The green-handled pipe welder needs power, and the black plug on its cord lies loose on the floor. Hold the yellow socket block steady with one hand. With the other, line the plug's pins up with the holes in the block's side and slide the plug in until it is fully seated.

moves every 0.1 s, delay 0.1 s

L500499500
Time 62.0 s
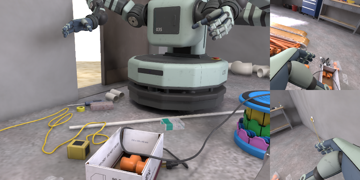C515 R444500478516538409401503484081t513490603i518589604m503590605r489590602e439445581 L549496416413548487479489597081t513510603i518411604m503411605r489410602e647484462

R500502500 L500502500
R500507501e500508500 L500507501e500508500
R500511501e500512501 L500511501e500513500
R500510500e501511500 L500509500e500511499
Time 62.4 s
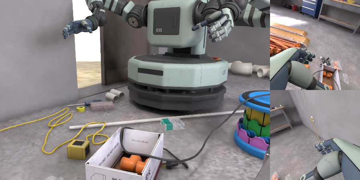C515 R444502478516539409401503484081t513490603i518589604m503590605r489590602e439447581 L549499416413548487479489597081t513510603i518411604m503411605r489410602e647486462

L500503500
hold
hold
hold
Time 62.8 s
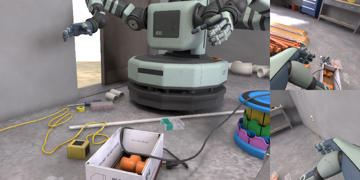C515 R444504478516539409401503484081t513490603i518589604m503590605r489590602e439449581 L549500416413548487479489597081t513510603i518411604m503411605r489410602e647488462

hold
R500499501 Lm500503500
Li498500500m500520498r500513501
Li496500500m501543483r500537494
Li496500500m502547463r502553471
Li497500500m501530463r502541456
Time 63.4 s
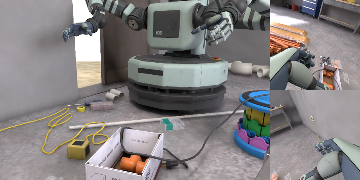C515 R444504478516539409401503484081t513490603i518589604m503590605r489590602e439449581 L549500416413548487479489597071t513510603i515411604m504443597r489435601e647488462

Lm501511476r502520463
Lr501504482
Lm500501495r500501494
L500500500t500499500i500501500r500500496
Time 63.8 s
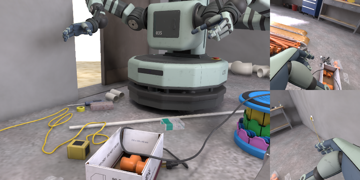C515 R444504478516539409401503484081t513490603i518589604m503590605r489590602e439449581 L549500416413548487479489597061t513511603i513411604m505463565r492467559e647488462

L494510493499504497500t500496501i500504501
L486524484499508493500t500493501i500507501
L484536482499509491500t500490501i500509501
L486543484499509491500t500489500i500510500
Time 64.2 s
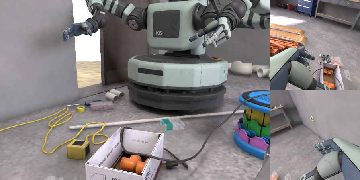C515 R444504478516539409401503484081t513490603i518589604m503590605r489590602e439449581 L545507412416553493486491599053t513505604i513417605m505463562r491467556e646487461

L488546486499508493500t500489500i500510500
L488547487498508494500t500489500i500506500
L489548488498507494500t500490500i500510500r500500499
L490548489498506494500t500499500i500502500
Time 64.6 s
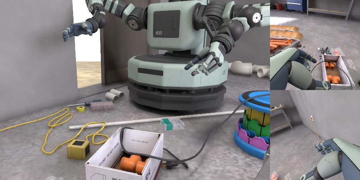C515 R444504478516539409401503484081t513490603i518589604m503590605r489590602e439449581 L540527406422562502497493600034t513492604i513428605m505463562r491467556e641482455

L491547490498506494500t500499500i500503500
L491548490498507494500t500489499i500512499m500500499
L490548491498507495500t500501500i500501500m500501500r500500501
L490548491498507495500t500501500
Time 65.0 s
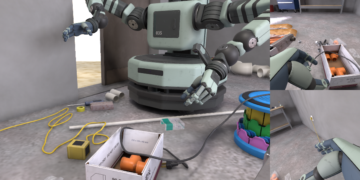C515 R444504478516539409401503484081t513490603i518589604m503590605r489590602e439449581 L536548401428569507506496600023t513485604i513437605m505463562r491467555e630478446

L491547492497507494500m500500501
L491547492497508494500
L491547492497508493500
L492545493496509493500
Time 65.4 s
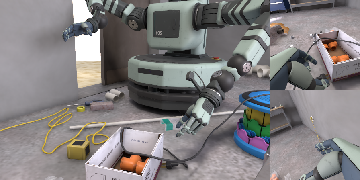C515 R444504478516539409401503484081t513490603i518589604m503590605r489590602e439449581 L532569397436575513517498599029t513489604i513432605m505463563r491467556e613483437

L494531495497506495500
L498512498
hold
hold
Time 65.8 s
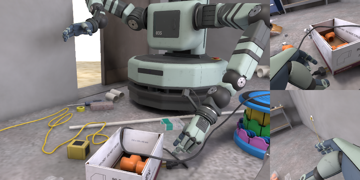C515 R444504478516539409401503484081t513490603i518589604m503590605r489590602e439449581 L530580396441580514524500597029t513489604i513432605m505463563r491467556e602489435

hold
hold
hold
L500498500
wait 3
L493513491500501500500
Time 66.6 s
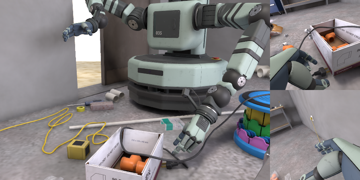C515 R444504478516539409401503484081t513490603i518589604m503590605r489590602e439449581 L530580395441580514523500597029t513489604i513432605m505463563r491467556e603489435

L487526484
L488528488
L495519495
L499509499499500500500
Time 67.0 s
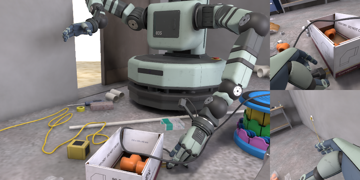C515 R444504478516539409401503484081t513490603i518589604m503590605r489590602e439449581 L526588391442580515524500597029t513489604i513432605m505463563r491467556e595497435

L500503500
hold
hold
Lt500498500i500502500
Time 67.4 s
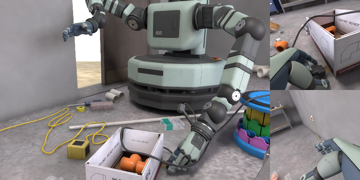C515 R444503478516539409401503484081t513490603i518589604m503590605r489590602e439449581 L526591390442580514524500597029t513489604i513432605m505463563r491467555e593499435

Lt500494500i500505500
hold
Lt500495500i500505500
Lt500496500i500504500
Lt500496500i500504500
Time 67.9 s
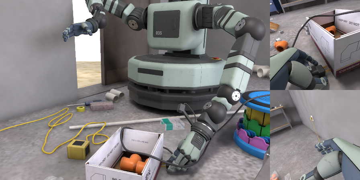C515 R444504478516539409401503484081t513490603i518589604m503590605r489590602e439449581 L526591390442580514524500597021t513484605i513437605m505463563r491467555e593499435

Lt500496500i500504500
Lt499496500i499504500
Lt499496500i499504500
Lt500495500i500504500
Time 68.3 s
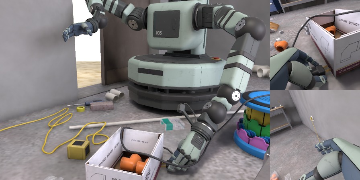C515 R444504478516539409401503484081t513490603i518589604m503590605r489590602e439449581 L526591390442580514524500597015t513480605i513441605m505463563r491467555e593499435

Lt500501500i500505500
Lt500499500i500502500
Lt501486496i502513496m500500498r500500499
Lt503474491i504523491m500500497r500500498
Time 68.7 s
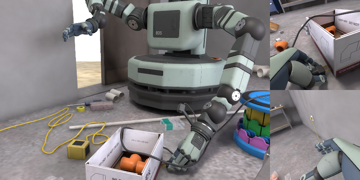C515 R444504478516539409401503484081t513490603i518589604m503590605r489590602e439449581 L526591390442580514524500597013t512479605i513444606m505463563r491467555e593499435

Lt504468486i506529486r500500498e503504501
Lm500500497r500500498e510507503
Li504528486r500500498e514510504
Lm500500497r500500498e515511505
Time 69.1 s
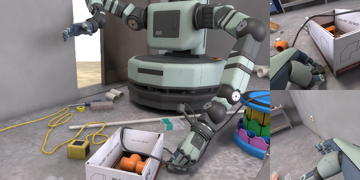C515 R444503478516539409401503484081t513490603i518589604m503590605r489590602e439449581 L526591390442580514524500597009t512476604i513446605m505463560r491466554e595500436

L500500500500500500500t504469486i506529486r500500498e513511505
Le511511505
Lm500500498r500500498e511512506
Le511513507
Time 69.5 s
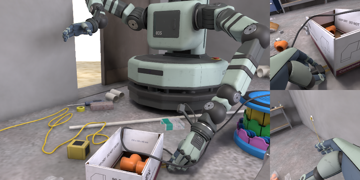C515 R444504478516539409401503484081t513490603i518589604m503590605r489590602e439449581 L526591390442580514525500597009t512476604i513446605m505463557r491466552e601505438

Le510513507
Lm500500498r500500498e508512507
L501500501e507512507
Le507513507
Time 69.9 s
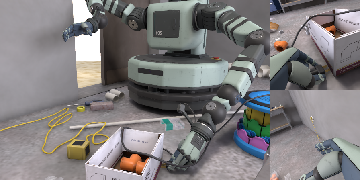C515 R444504478516539409401503484081t513490603i518589604m503590605r489590602e439449581 L526591390442580514525500597009t513476604i513446605m505463555r491466550e605510440

Lm500499499r500499498e507514508
L500501500e505514508
Le503513508
L500500500501499500500e503513508
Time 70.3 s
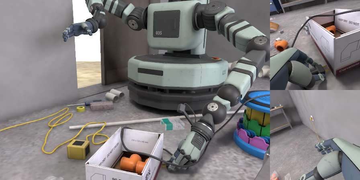C515 R444504478516539409401503484081t513490603i518589604m503590605r489590602e439449581 L526591390442580514525501597009t513476604i513446605m505462553r491465548e608515444

L504495502501494500500r500499499
L508487504501487500500
L510478506501482501500
L510474509502480501500
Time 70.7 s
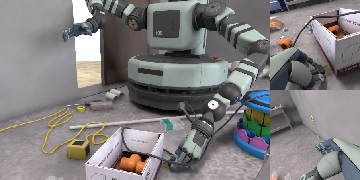C515 R444504478516539409401503484081t513490603i518589604m503590605r489590602e439449581 L528588391441580510516499599009t513476604i513446605m505462553r491464547e612517446

L509473514502480501500
L506474517501481501500
L502476519501481501500
L498478521502481501500e500503502
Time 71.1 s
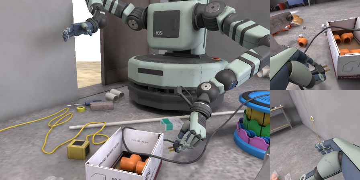C515 R444503478516539409401503484081t513490603i518589604m503590605r489590602e439449581 L531578396439579494487497599009t513476604i513446605m505462553r491464547e620513447

L494480524502481501500
L490483525501481501500
L486485525501481501500
L482488525501481502500e465553521
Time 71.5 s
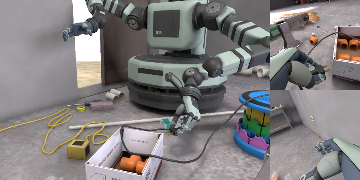C515 R444503478516539409401503484081t513490603i518589604m503590605r489590602e439449581 L530569405441578479460494591009t512476604i513446605m505462553r491464547e617516448

L481492524500481502500e460557531
L481496524501480501500e458547530
L479497523501480501500e459528520
L477500523501480501500e460513509
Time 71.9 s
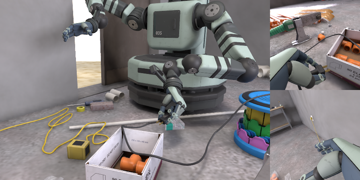C515 R444504478516539409401503484081t513490603i518589604m503590605r489590602e439449581 L522565415446576464437492577009t512476604i513446605m505462553r491464547e602537458

L475503521500481501500e460504501
L475506520500481501500e459499499
L475510517500481502500e459497501
L476513515500481502500
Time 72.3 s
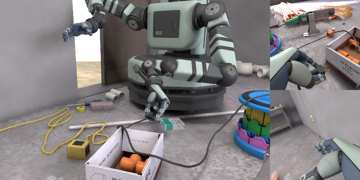C515 R444504478516539409401503484081t513490603i518589604m503590605r489590602e439449581 L512566423457576451418490556009t512476604i513446605m505462553r491464547e585540460

L479518511499481502500
L482522508499481502500
L487525504499481502500
L492527501499481502500
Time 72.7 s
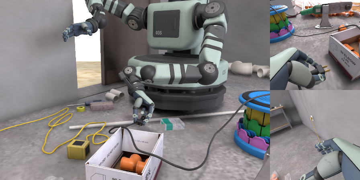C515 R444504478516539409401503484081t513490603i518589604m503590605r489590602e439449581 L504574428471574440406487530009t512476604i513446605m505462553r491464547e568539463

L497528498499481502500
L500525495499481502500
L502521495499483502500
L503516496499485501500
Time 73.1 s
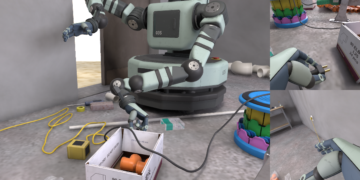C515 R444504478516539409401503484081t513490603i518589604m503590605r489590602e439449581 L502586426487573433401484503009t512476604i513446605m505462553r491464547e555537469

L503510498500490501500
hold
hold
hold
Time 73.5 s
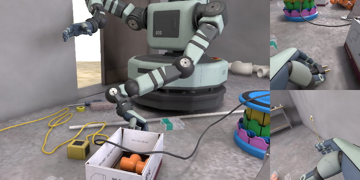C515 R444504478516538409401503484081t513490603i518589604m503590605r489590602e439449581 L503591425496572431402483488009t512476604i513446605m505462553r491464547e549534472

hold
hold
hold
hold
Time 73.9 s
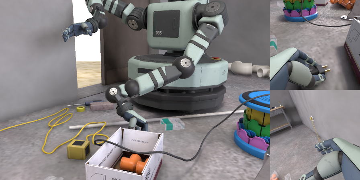C515 R444504478516538409401503484081t513490603i518589604m503590605r489590602e439449581 L503591425496572431402483488009t512476604i513446605m505462553r491464547e549534472

hold
hold
hold
Ri499500500m500490501r500495501
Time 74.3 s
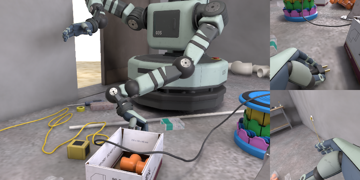C515 R444504478516538409401503484081t513490603i518589604m503590605r489590602e439449581 L503591425496572431402483488009t512476604i513446605m505462553r491464547e549534472

Ri497500500m500463490r500472498
Ri496500500m501450470r501448478
Ri496500500m502462462r502453460
Rm502482470r501473458
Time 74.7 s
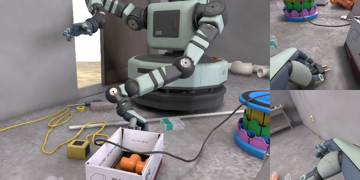C515 R444504478516538409401503484069t513490603i515589604m504554596r491561599e439449581 L503591425496572431402483488009t512476604i513446605m505462553r491464547e549534472

Rr501493476
Rm500498494
Rm500500495r500500495
Re498505501
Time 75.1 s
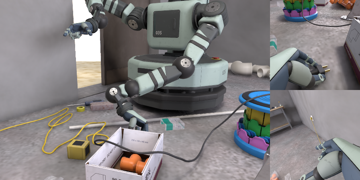C515 R444504478516538409401503484060t513489603i513588604m505536566r492534559e439449581 L503591425496572431402483488009t512476604i513446605m505462553r491464547e549534472

Rm500500498e493517505
R501500500e490525508
Re490528508
Re492526506
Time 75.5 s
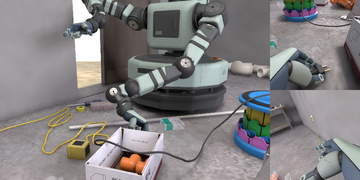C515 R444504478516538409401503484060t513489603i513588604m505537562r491534555e437455583 L503591425496572431402483488009t512476604i513446605m505462553r491464547e549535472

Re493524504
Re495521504
Re496521504
Re497520503
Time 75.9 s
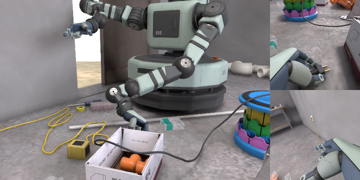C515 R444504478516539409401503484060t513489603i513588604m505537562r491534555e434465585 L503591425496573431402483488009t512476604i513446605m505462553r491464547e549535472

Re498519502
Re497518500
Re498518500
Re498518500
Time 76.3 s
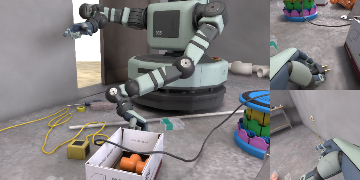C515 R444504478516539409401503484060t513489603i513588604m505537562r491534555e432473586 L503591425496572431402483488009t512476604i513446605m505462553r491464547e549535472

Re500516500
Ri500499500e500516499
R499505502501500500500t500503501i500496501 Lt504473489i505525489r500500501
R497515504504500501500t500507501i500493501 Lt502490497i502509497m500499503r500501504
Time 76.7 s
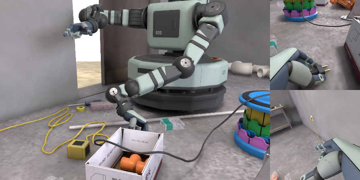C515 R444504478516539409401503484060t513489603i513587605m505537562r491534555e432480586 L503591425496572431402483488009t512476604i513446605m505462553r491464547e549535472

R497523506506500502500t500510501i500493500e501511506 Lt501508500i500492500m500502506r500503506
R497527506506500502500t500511500i500493499 L500500500t501513500i500487500m500501505r500502506
R498529506506500501500t500511500 Lt501515500i500486500r500501507
R499528504506500501500t500511500i500495499 Lt500510500i500489500m500500504r500500506
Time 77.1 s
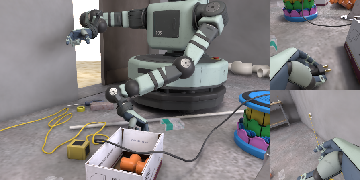C515 R442513480515545412401502484044t513499605i513576606m505537562r491534555e432485589 L503591425496573431402483488017t513481604i513440605m505463558r491466551e549535472

R500529503506500502500t500506500 L501496500500505500500t500503500i500492500m500500504r500500506
R502529502506500502500t500504500i500495500 L502489499500513499500
R504528501506500501500t499500500i500498500 L503482499500518498500i499500500
R506528500506500501500t500511499i500488499m500500499r500500499 L503478500500519498500i500503500r500500499
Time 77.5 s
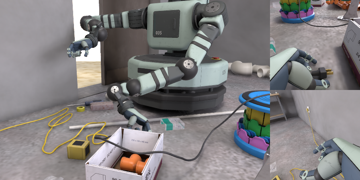C515 R442526482514553417401502484032t513509604i513570605m505537562r491534555e433488589 L503588425490573432401484496031t513490604i513429605m505463562r492467558e554536470

R508529498506500502500t500501500i500499500m500500501r501500500 L503477499501519499500r500500497
R510528496507500502500t500505500i500495500m500500501 L502477498501520499500
R512526495507500501500t500497500i500504500m500500501r500500501e498515481 L501476497500520499500
R514525493506500501500e500515478 L501476496500519498500
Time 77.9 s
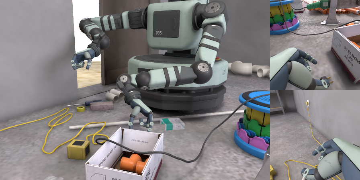C515 R445538481513561422401501484025t513513604i513565605m505536563r492534555e432493584 L504579425473574438404486525029t513489604i513432605m505463562r492466556e566538464

R515524491506500502500 L500477495500519498500
R517523490506500502500 L499477495500519499500
R519522488506500501500 L498478495500519499500
R521521486506500501500 L497477493499519499500
